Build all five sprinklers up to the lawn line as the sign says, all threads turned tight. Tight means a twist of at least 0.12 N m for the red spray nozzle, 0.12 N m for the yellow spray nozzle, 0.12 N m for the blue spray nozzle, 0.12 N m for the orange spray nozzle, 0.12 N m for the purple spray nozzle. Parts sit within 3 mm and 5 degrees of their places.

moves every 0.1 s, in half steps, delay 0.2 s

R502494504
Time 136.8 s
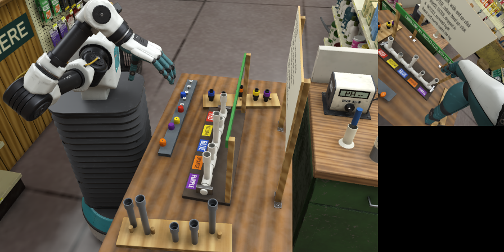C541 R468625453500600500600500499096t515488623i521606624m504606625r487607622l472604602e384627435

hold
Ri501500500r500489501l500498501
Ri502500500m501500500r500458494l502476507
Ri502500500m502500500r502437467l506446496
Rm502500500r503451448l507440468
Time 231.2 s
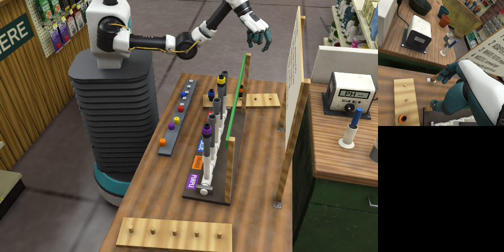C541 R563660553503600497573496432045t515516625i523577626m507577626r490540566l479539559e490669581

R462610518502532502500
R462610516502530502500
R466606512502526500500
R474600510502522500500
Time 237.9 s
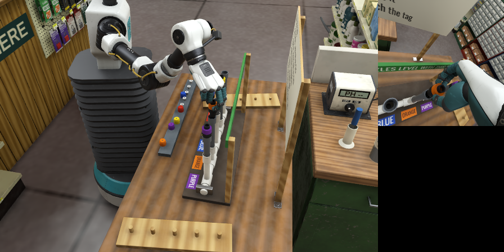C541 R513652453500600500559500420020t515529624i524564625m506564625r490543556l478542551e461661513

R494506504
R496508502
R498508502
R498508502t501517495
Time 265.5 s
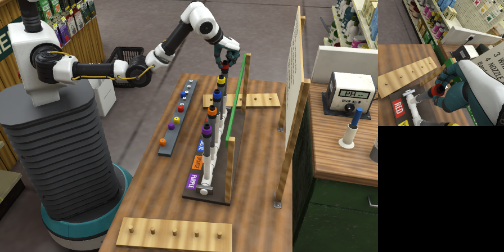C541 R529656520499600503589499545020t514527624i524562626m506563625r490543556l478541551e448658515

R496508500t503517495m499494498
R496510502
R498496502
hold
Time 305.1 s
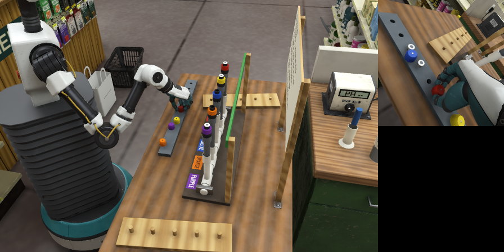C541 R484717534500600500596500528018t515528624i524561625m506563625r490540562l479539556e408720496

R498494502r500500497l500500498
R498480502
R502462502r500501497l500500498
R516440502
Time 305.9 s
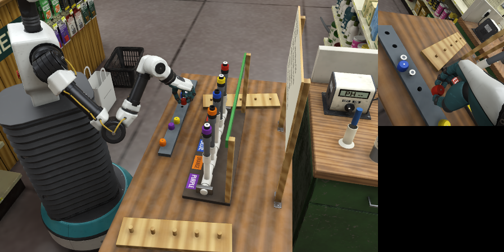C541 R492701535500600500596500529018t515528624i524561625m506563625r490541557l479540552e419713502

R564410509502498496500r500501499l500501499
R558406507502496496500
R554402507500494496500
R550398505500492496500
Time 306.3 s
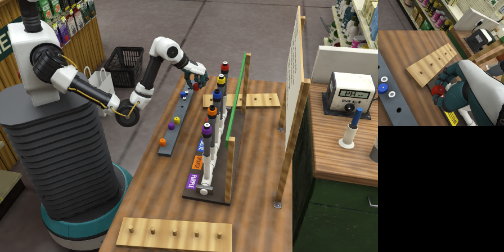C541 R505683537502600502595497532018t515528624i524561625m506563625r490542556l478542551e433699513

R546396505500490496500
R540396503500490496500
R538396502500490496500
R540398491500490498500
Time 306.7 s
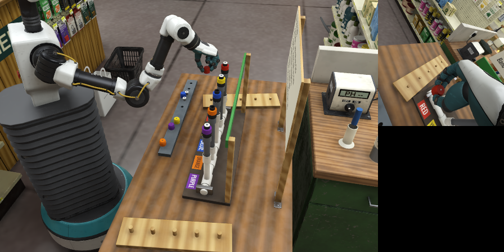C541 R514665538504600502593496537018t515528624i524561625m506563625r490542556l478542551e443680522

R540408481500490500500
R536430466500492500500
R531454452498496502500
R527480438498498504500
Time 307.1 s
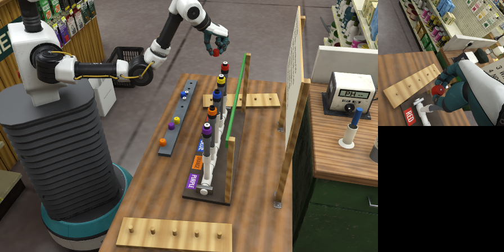C541 R523647534503600502590496544018t515528624i524561625m506563625r490542556l478542551e447658525

R523496434498498504500
R515512448498498502500
R508516468498500500500
R502512488
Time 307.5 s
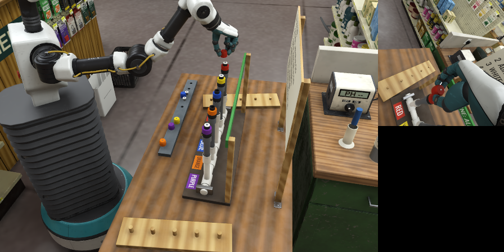C541 R528647521500600501589500545018t515528624i524561625m506563625r490542556l478542551e448648519

R498502498
hold
hold
hold
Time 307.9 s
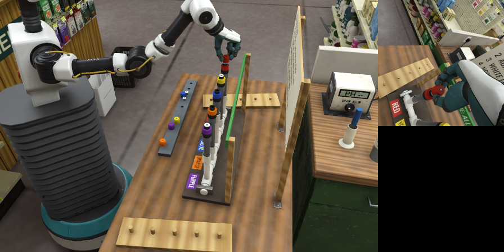C541 R529648520500600500589500545018t515528624i524561625m506563625r490542556l478542551e448649518

R494498500
R492502500
R492506500
R494508502
R496508502
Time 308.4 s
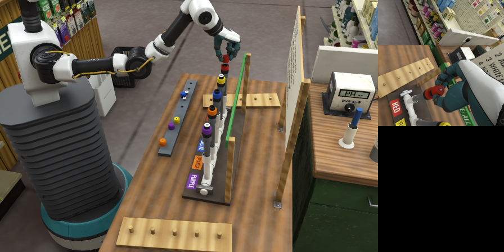C541 R528649520500600500589500545018t515528624i524561625m506563625r490542556l478542551e448651518

R496508502
R496508500
R496508500
R496508500500508500500
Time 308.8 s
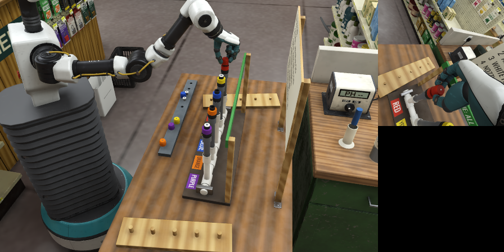C541 R528651520500600500589500545018t515528624i524561625m506563625r490542556l478542551e448654517

R496496500500500500500
hold
hold
hold
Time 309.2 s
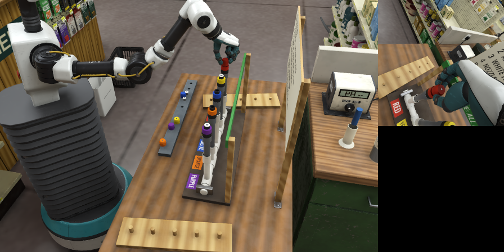C541 R528652520500600500589500545018t514529624i524562625m506563625r490542556l478542551e448654517

hold
hold
R496498500500514500500
R496498502500528500500
R496498502500534500500
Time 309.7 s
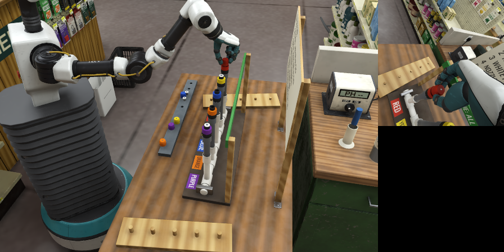C541 R528652520500600500591500542018t515529624i524562625m506563625r490542556l478542551e448654517

R496498502500534500500
R496498500500534500500
R496498500498536500500
R496498502498536500500
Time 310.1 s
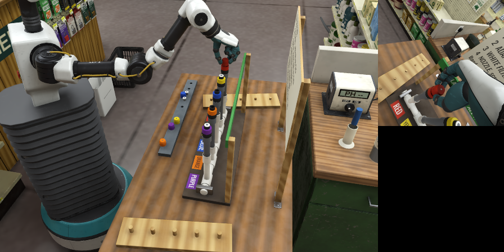C541 R528652520500600501597500522018t514529624i524562625m506563625r490542556l478542551e448657520

R496498502500532500500
R496498500500520500500
hold
hold
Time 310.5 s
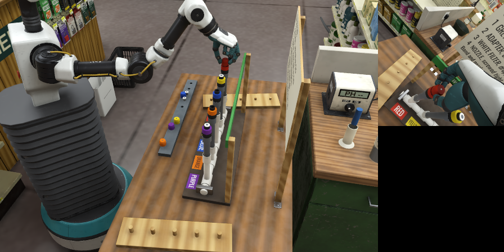C541 R528652520500600500600500499018t514529624i524562625m506563625r490542556l478542551e447658524

R496494500t502508498i499496499m500495498
R496490500500498502500t501503500i500499500m500498500
R490490504500496500500t500499500i500501500m500501500
R482490506500496500500t499497500i500503500m500503500
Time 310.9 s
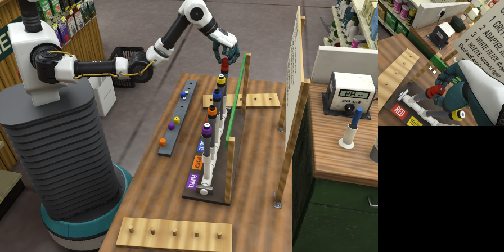C541 R528652520500600500600500498019t515529624i524562625m506563625r490542556l478542551e447657524

R484492494500496500500t499496499i500503499m500503499
R488494482500496500500t500498500
R486494470500496500500i499498499
R486494470500496500500i499495499
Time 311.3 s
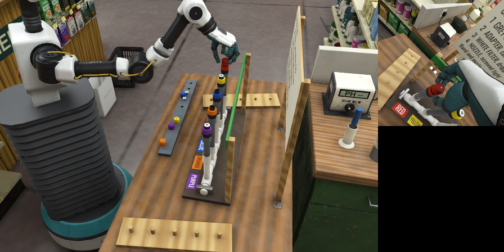C541 R527651519499600500600501501028t514525624i525569626m506569626r490542556l478542551e447659523

R516494486500496500500i498492499
R544496509500496500500i498489498
R534496524500494500500i499495499m500501500
R504498526i500502500r500498503l500499501
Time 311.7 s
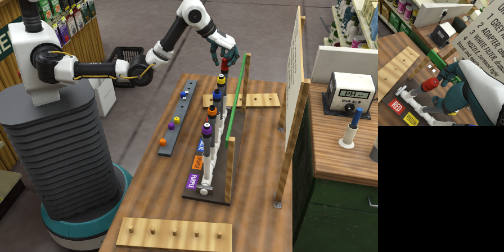C541 R530651515499600500600501504026t514526624i524565625m506568625r490542556l478542551e448654521

R490498526500496498500i500504501r500497503
R494498530500496498500t504502500r500498503l500499501
R504498530500494500500t505503500r500500502l500500501
R506498528t506506500l501500502
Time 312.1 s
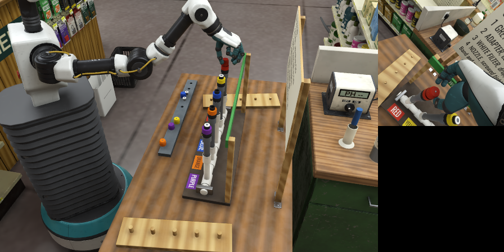C541 R531651519499600500600501506030t511522624i524567625m506569625r490540559l478541552e447654524

R478498522500496500500t506509499r500501501
R448498517500496498500t503510499r500501501
R458498499500496498500t500504499r500500502l500500502
R486494480500496500500t498499500i500501500l500500503
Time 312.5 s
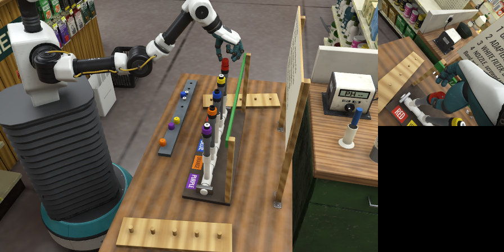C541 R529651524499600500600501509027t517526624i523568626m506569625r490540560l478540554e447658525

R504494464500496502500r500500502
R501496456500496502500t499498500m499496499r500500502
R493496458500496500500m499495499l500499501
R492496466m500496499
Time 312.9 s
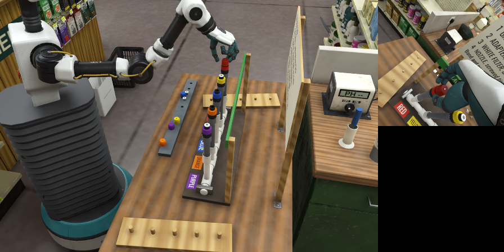C541 R527651520499600500599501512029t515527624i524569626m507572626r490540563l478540556e448658521

R518496492500498500500i499494499m500499500
R544496515500496500500i499492498m500501500
R532496528500494500500i500497499l501500501
R502498524r500500501
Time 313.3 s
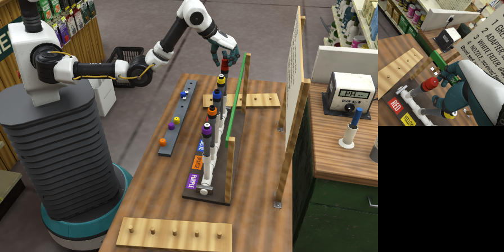C541 R529651515499600500599501514027t515526624i524569625m506567625r490540564l478540557e448653520

R488498524500496498500t502502500i500502500
R490498528500496498500r500500501l500500501
R500498532500496500500t505504500
R502498530500496500500i500500501
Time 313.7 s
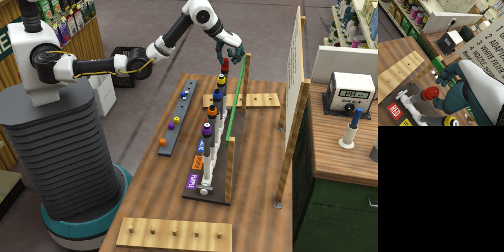C541 R531651520500600500598500517032t511521624i523568625m506569625r490540565l479539558e448653522

R476498522500496500500t505509500
R448498509500496500500t503510499
R458498491500496500500t500504500
R488494478t498499500
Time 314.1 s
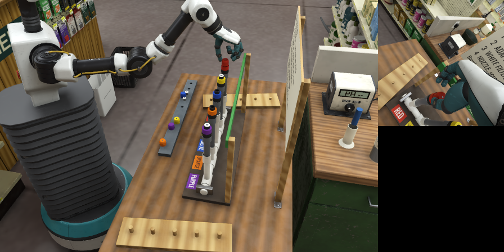C541 R528651524499600500598501520027t517526625i523569626m506569625r490540565l479539559e447658523

R508496468500496500500t498497500
R507496458500496500500m500495499
R497496456m500494499
R494494466500498500500
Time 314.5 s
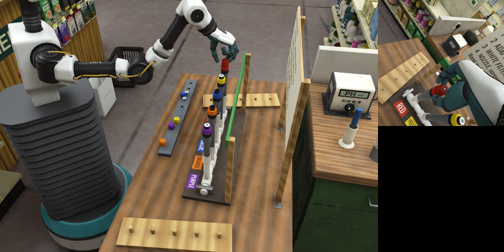C541 R527651520500600500597501523029t515526624i523569626m506572626r490540565l479539559e448658519

R518496492500496500500i499495499m499500500
R542496521i499493498m500502500
R530496532500496500500i500496499
R500496528498496498500i501500500r500500501
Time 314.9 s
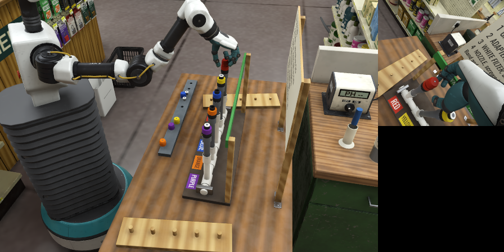C541 R529651515499600500597501525028t515525624i524569626m506567625r490540565l479539559e448652519

R486496522500496498500
R488498528500496500500i500501500
R496498532500496500500t505504500
R498498530500496500500
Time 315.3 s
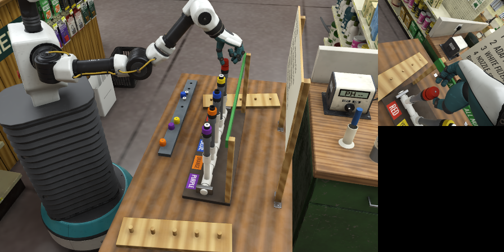C541 R531651519499600500596501527031t511522624i524568625m506569625r490540566l479539559e448652521

R474496518502496498500t506508499
R446498505502496500500t503510499
R460498489500496500500t500504499
R492496478500496500500t498499500l500500501
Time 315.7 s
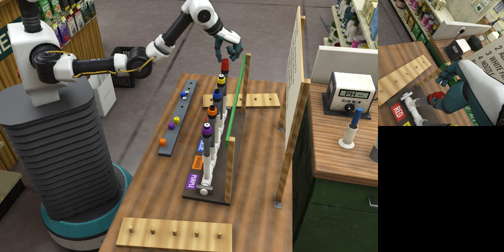C541 R526652524500600500595500531027t517527624i524568625m506569625r490540566l479539559e448658521

R512496468500496500500
R511496460500496500500m499495499
R501496456t499499500
R498496466500498500500
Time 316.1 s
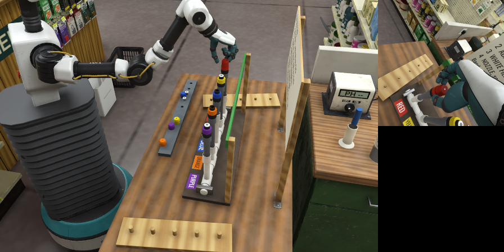C541 R527652519500600500594500534029t516526624i524570625m507570625r490540566l478539560e448656517

R520496494500498500500m500500501
R540496525500496500500i499493499m500501500
R526496536498494500500m500501500
R496496526i500499500
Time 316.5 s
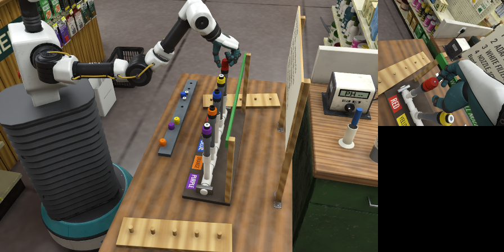C541 R531651516499600501594501535027t515526624i524569625m506568625r490540566l478539560e448650517

R482498522500496498500i500501500
R484498526t505502500
R492496530500496500500
R494496534500496500500t510502501
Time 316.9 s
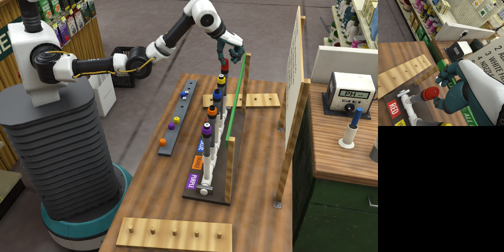C541 R531652519500600500593500538029t509524624i524568625m506568625r490540566l478539560e448652519

R470496524502494500500t513504501
R444498513t516507500
R456498497500496500500t514508499
R492496480t500501499
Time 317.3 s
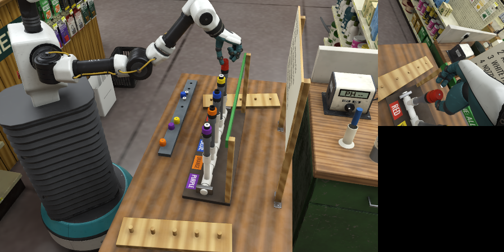C541 R527651523500600500591500541030t515523625i524568625m506568625r490540566l478539560e448657519

R516498468500496502500t495498500
R517498460
R507498456500498500500t497499500m500496499
R500496462500498498500
